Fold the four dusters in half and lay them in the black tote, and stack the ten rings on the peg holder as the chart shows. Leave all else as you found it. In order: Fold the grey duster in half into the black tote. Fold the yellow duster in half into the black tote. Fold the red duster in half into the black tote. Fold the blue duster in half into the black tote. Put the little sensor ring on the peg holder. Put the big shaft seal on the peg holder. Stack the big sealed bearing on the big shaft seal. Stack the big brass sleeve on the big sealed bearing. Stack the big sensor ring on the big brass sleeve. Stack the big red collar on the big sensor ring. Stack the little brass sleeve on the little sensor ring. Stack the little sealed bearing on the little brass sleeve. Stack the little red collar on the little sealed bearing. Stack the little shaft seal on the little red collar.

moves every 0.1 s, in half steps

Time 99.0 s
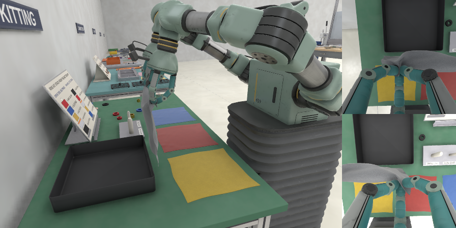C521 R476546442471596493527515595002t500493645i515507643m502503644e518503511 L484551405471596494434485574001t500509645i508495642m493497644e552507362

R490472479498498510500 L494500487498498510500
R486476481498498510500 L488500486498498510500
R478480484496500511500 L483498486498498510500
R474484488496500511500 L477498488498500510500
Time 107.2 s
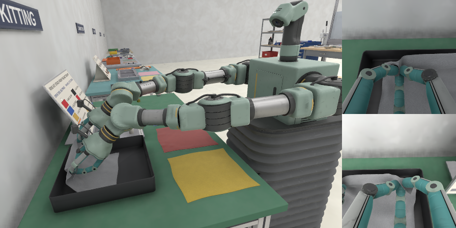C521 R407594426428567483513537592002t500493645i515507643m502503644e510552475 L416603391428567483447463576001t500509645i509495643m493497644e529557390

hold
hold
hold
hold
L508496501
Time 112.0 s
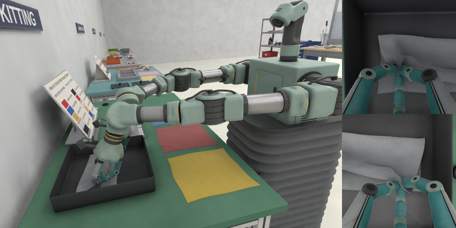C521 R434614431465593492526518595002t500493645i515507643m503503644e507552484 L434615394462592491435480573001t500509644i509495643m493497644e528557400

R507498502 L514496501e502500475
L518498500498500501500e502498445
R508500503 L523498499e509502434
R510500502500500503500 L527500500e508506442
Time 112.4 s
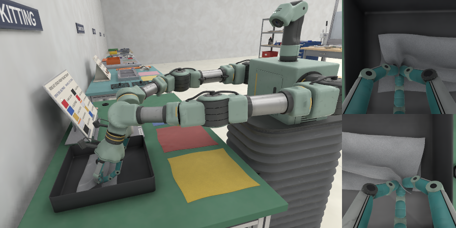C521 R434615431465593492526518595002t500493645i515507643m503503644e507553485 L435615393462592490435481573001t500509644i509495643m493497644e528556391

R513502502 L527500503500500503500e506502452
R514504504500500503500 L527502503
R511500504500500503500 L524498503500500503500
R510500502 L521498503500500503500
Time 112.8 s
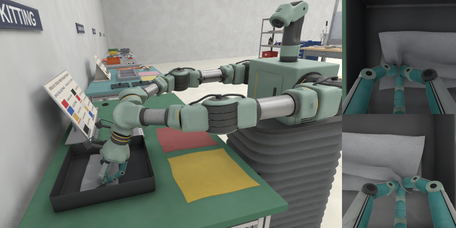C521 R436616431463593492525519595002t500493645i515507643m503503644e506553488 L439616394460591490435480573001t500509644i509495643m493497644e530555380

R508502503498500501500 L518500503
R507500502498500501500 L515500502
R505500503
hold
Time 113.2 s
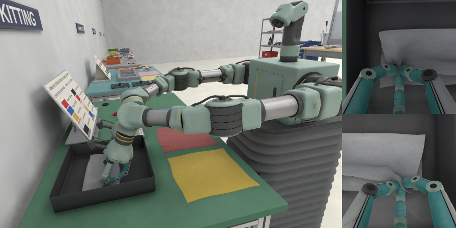C521 R436616431463592491525519595002t500493645i515507643m503503644e505553490 L441616394460591490435479573001t500509644i509495643m493497644e532555376

hold
R504496502
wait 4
R503496500
hold
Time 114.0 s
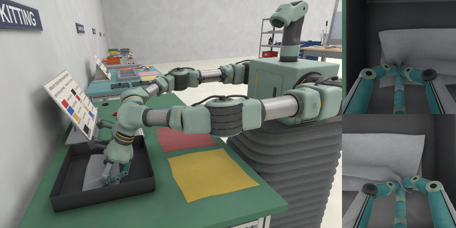C521 R436616431463592491525519595002t500493645i515507643m503503644e505553490 L441616394460591490435479573001t500509644i509495643m493497644e532555376

hold
hold
R505496503 L504496502
R505494503 L506492500498500501500
R505490503 L507490502
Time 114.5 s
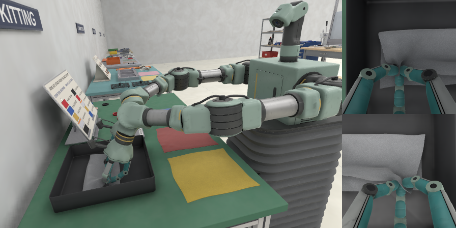C521 R436616431463592491525519595002t500493645i515507643m503503644e505552490 L441616394459591490435480574001t500509644i509495643m493497644e532555376

R507486502 L508486501
R510484502501500502500 L508484501
R511482504 L508482501501500502500
R511482504 L510482502
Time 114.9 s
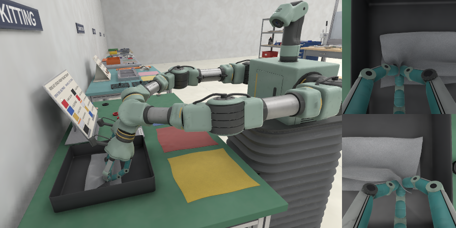C521 R437613432462592491525519595002t500493645i515507643m503503644e505551491 L442613394459591490436479574001t500509644i509495643m493497644e532553375

R508480503 L510482502
R508484503 L508484503
R507490502498500501500 L505488503
L504494502
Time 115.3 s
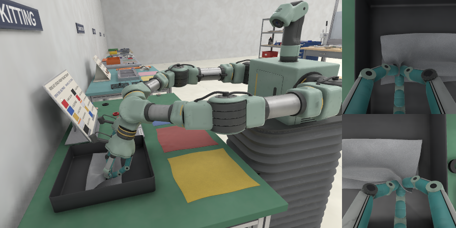C521 R438611432462592491525519595002t500493645i515507643m503503644e505549492 L443611394459591490436479574001t500509644i509495643m493497644e533551373

R504500502 L503500500
R503506503 L501506502
R501510502 L500510500
R500512500 L497512500
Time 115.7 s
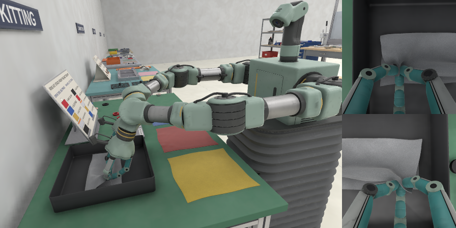C521 R438613432462592491525520595002t500493645i515507643m503503644e505550492 L442613394459591490436479573001t500509644i509495643m493497644e532552374

R499510498 L496510498
R497510500 L494510500
R494508500 L493510498
R494510500 L493510498
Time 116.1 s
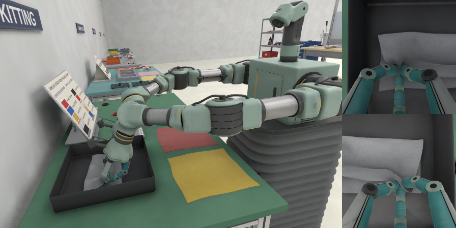C521 R436615431462592491525520595002t500493645i515507643m503503644e505552491 L440615394459591490436479573001t500509644i509495643m493497644e532554376

R493508498 L493510498
R494508500 L493508498
R494506500 L493506498
R496504501 L494504500
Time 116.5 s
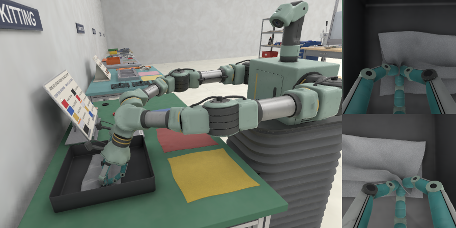C521 R434617431462592491525520595002t500493645i515507643m503503644e506554488 L438617394459591490436479574001t500509645i509495643m493498644e531556380

L497502500
R501498502
L504498499498500501500
hold
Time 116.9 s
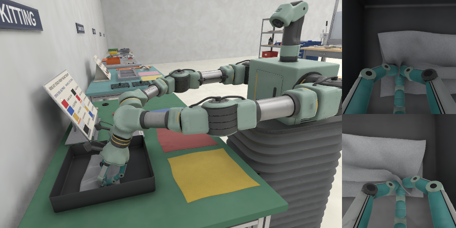C521 R434617431462592491525520595002t500493645i515507643m503503644e506554487 L437618393459590490436479574001t500509645i509495643m493498643e530557381

L506498500
R504498502
hold
hold
L506498500
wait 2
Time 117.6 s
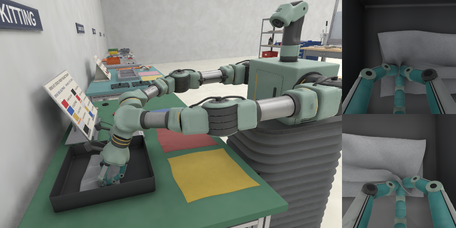C521 R434618431462592491525520595002t500493645i515507643m503503644e506554487 L437618393458590490436479574001t500509645i509495643m493498643e530557381

L506498500
R504496502
R504494502 L508494501
R507490502 L508490501
R507484502 L508484501
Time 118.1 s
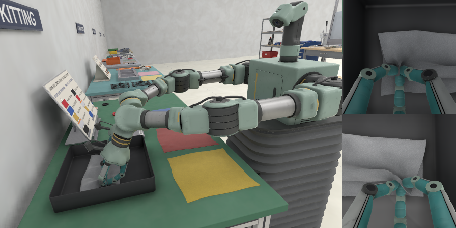C521 R434617431462592491525520595002t500493645i515507643m503503644e506554487 L438617393458590490436479574001t500509644i509495643m493498643e531556380

R507480505 L510480502
R507476505 L511474501502500499500
R508476503502500499500 L513472502
R511478504 L515474502
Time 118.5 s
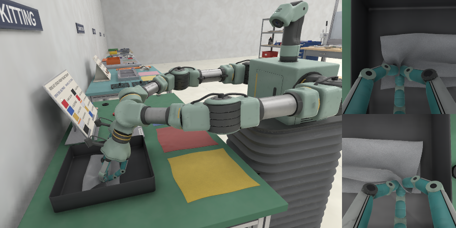C521 R435613431462592491525519595002t500493645i515507643m503503644e506552488 L439613394459591490436479574001t500509644i509495643m493498643e531554378

R511482504500500497500 L518480503502500499500
R515486505500500497500 L521484503
R517490507500500497500 L522488504502500496500
R519494507502500496500 L527494506500500494500
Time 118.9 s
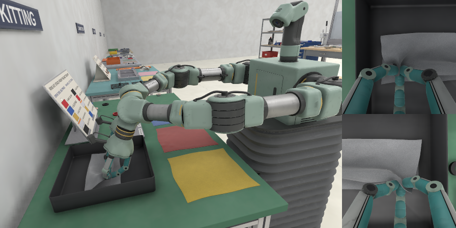C521 R437611432463593492525518595002t500493645i515507643m503503644e506550489 L442611394460591491435479573001t500509644i509495643m493498643e532551375

R519498507500500494500 L527498506500500494500
R520500504 L524502506502500496500
R517504504500500497500 L518504505502500496500
R511506504500500497500 L514508504
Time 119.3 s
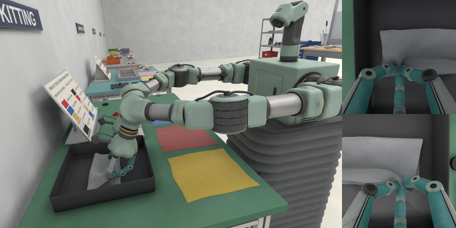C521 R440612432466594492525517595002t500493645i515507643m503503644e505549491 L446612395463593492435481573001t500509644i509495643m493498643e533551372

R508510503 L508512503
R503512503 L503514500
R500514500 L497516497
R494512500 L495514497
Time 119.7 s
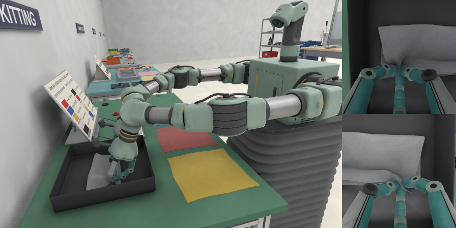C521 R439615432467594492525517595002t500493645i515507643m503503644e505551491 L446615395464593492435481573001t500509644i509495643m493498643e533552373

R494510500 L493512498
R494508500 L493508501
R497506500 L494506500
R500504500 L497504500
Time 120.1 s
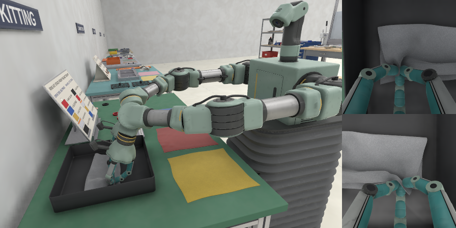C521 R438617432467594492525517595002t500493645i515507643m503503644e506553488 L444617394463593492435481573001t500509645i509495643m493498643e532554375

R500500500 L499504498
R501500502
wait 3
Rt500511494i489495495m512490490 Lt500490494i489506493m513505491
Rt500499498i497500499m498498497 Lt500501499i499500499m502499498
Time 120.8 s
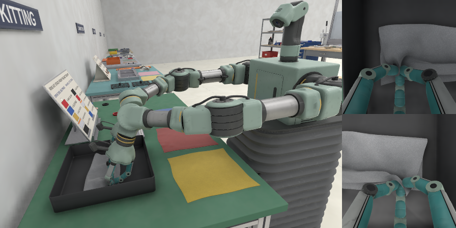C521 R437617432467594492525517595002t500492645i515507643m503502644e506553488 L443618394463593492435481573001t500509644i509495643m494499643e532555376

Rt500483501i509507502m478509502 L504496502t500517502i513492503m485489503
R504496502t500475502i514510504m471513503 Lt500524502i520488504m478485504
Rt500478502i515509504m471515504 Lt500522502i519489504m478486504
R504494502t500489501i508505502m483509502 Lt500511501i511493502m482489503
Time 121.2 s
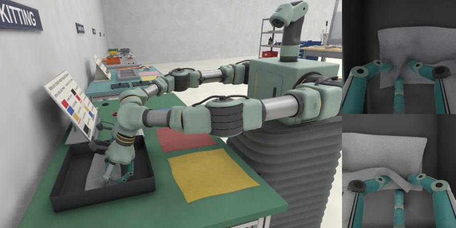C521 R437617432467594492525517595040t500469647i526515646m479512645e506553488 L443617394463593492435481573038t500531647i525486646m481489644e532554376

Rm489506501 Lt500503500i504497500m484490502
Rm491505501 Lm485491502
Rm491505502 Lm485491503
Lm486492503
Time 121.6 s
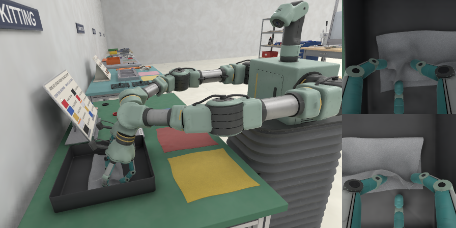C521 R437616432467594492525517595049t500466647i529517647m474515645e506553488 L443616394463593492435481573049t500534647i529483646m474485644e532554376

R504500502m491505503 L504504502m486492504
R504498502 L506502500m485492504
R504498502m490506503 Lm485491504
R504498502 L504502499
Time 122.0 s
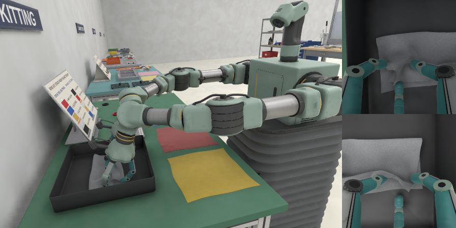C521 R437616432467594492525517595051t500466647i529517647m471517646e506552488 L443616394463593492435481573051t500534647i529483646m471483645e532554376

R504498502 L504502499
R505498503 Lm487492503
R505496503 L506502500m488493503
L506502500m489493503
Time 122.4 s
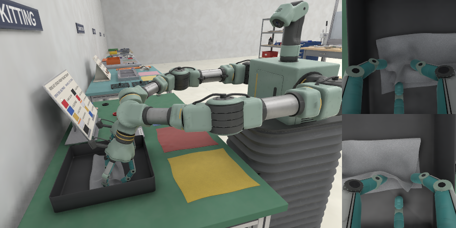C521 R437615432467594492525517595054t500466647i529517647m467519647e506552488 L443615394463593492435481573053t500534647i529483646m468482647e532553376

R504496502 L506500500
R504494502m497502500 L506498500m491494502
R505490503m498502500 L506494500m492495502
R505486503m500501500 L506490500m494496502
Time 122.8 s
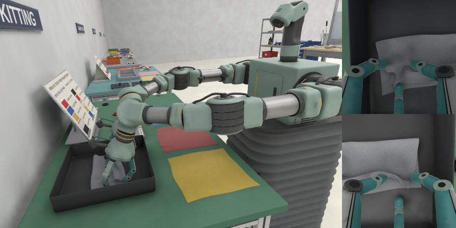C521 R437615432467594492525517595056t500466647i529517647m465521648e506551488 L444614394464593492435481573056t500534647i529483646m465480648e532553376

R505480503m504498500 L508486501
R508478503m505497499 L508482501m498499500
R510476502 L508478501m501500499
R510476502m503498499 L510476502m507504498
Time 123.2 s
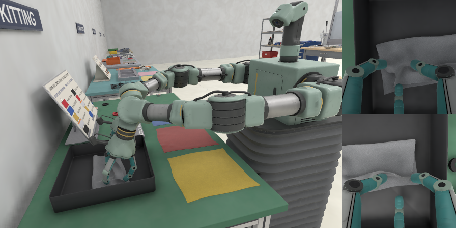C521 R438611432467594492525517595053t500466647i529517647m470518647e505549490 L444611394463593492435481573057t500534647i529483646m463478648e532551374

R508474503 L510474502m508505498
R508470503500500503500 L508470501
R505464503 L507462502500500503500
R504456505500500506500 L508456503498500504500
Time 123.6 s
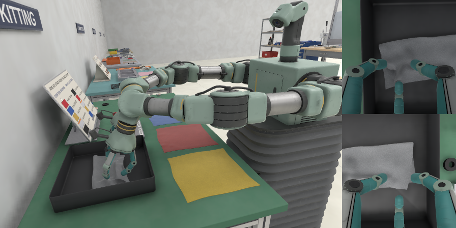C521 R439606433465593492525518595052t500466647i529517647m471517647e505546491 L445606394463592491435480573052t500534647i529483646m470483647e533548373

R502450506499500508500 L508448501498500507500
R501440504498500513500 L508440501497500508500
R500436506498500513500e502480517 L507434502496500511500
R498432504496500514500e501476513 L507432502496500511500
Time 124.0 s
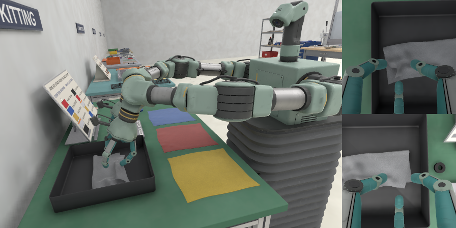C521 R438595433459591491524521595052t500466647i529517647m471517647e505540495 L446595394457590490436478574052t500534647i529483646m470483647e535541370

R497438505496500511500e502478509 L506436500498500510500
R498444504496500511500 L506444500498500507500
R500454503497500508500 L504452502498500507500
R500464503498500507500 L506464500
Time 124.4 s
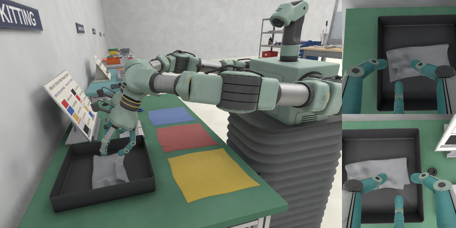C521 R437585434453587489522524594052t500466647i529517647m471517647e506535498 L446585394453587488437476574052t500534647i529483646m470483647e537535368

R501474502 L504474502498500504500
R503486503500500503500
L503494500
hold
